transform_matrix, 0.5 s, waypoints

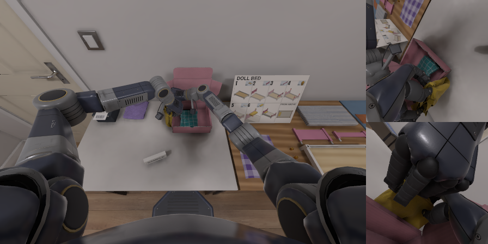R 639 87 909, 31 44 -84, 0 88 47, 3, tips 16 41 123, 23 59 125, 6 58 126, -10 43 56, -22 41 51. L 541 68 926, 33 38 -86, 1 91 41, 1, tips 16 -39 124, 23 -56 125, 5 -54 124, -10 -43 56, -22 -42 51. Base. Head 0 56. Camera 106 0 1488, 56 0 -83, 0 -100 0
right matrix: -0.949 0.003 0.315 0.639 0.150 0.883 0.444 0.087 -0.277 0.469 -0.839 0.909; gripper: 0.003; thumb: 0.016 0.041 0.123; index: 0.023 0.059 0.125; middle: 0.006 0.058 0.126; ring: -0.010 0.043 0.056; little: -0.022 0.041 0.051
left matrix: -0.945 0.009 0.327 0.541 0.140 0.914 0.381 0.068 -0.296 0.406 -0.865 0.926; gripper: 0.001; thumb: 0.016 -0.039 0.124; index: 0.023 -0.056 0.125; middle: 0.005 -0.054 0.124; ring: -0.010 -0.043 0.056; little: -0.022 -0.042 0.051
base: 0.000 0.000 0.000
head: 0.000 0.978

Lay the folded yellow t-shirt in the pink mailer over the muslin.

right matrix: -0.950 0.003 0.313 0.639 0.150 0.883 0.445 0.034 -0.275 0.470 -0.839 0.885; gripper: 0.000; thumb: 0.018 0.061 0.114; index: 0.021 0.046 0.120; middle: 0.005 0.045 0.119; ring: -0.011 0.042 0.056; little: -0.021 0.041 0.052
left matrix: -0.944 0.005 0.330 0.540 0.142 0.909 0.393 0.020 -0.297 0.418 -0.858 0.897; gripper: 0.000; thumb: 0.018 -0.063 0.113; index: 0.021 -0.045 0.120; middle: 0.005 -0.044 0.119
